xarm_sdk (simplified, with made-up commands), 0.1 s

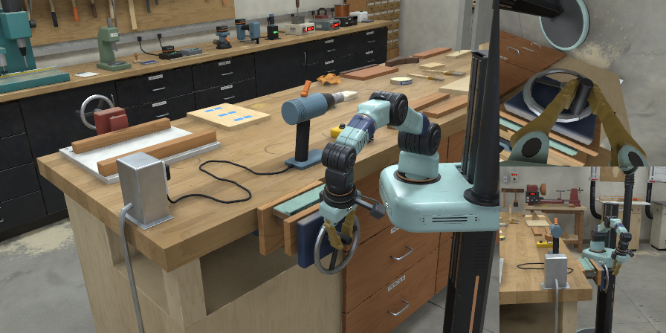R 279 249 869, -5 -26 -96, 69 69 -22, 15. Camera 368 1187 1425, 10 -92 -37, -99 -8 -7
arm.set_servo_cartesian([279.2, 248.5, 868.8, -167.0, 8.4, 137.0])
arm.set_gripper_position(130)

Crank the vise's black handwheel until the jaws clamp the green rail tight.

arm.set_servo_cartesian([248.8, 216.4, 884.6, -166.7, 8.6, 137.0])
arm.set_gripper_position(115)
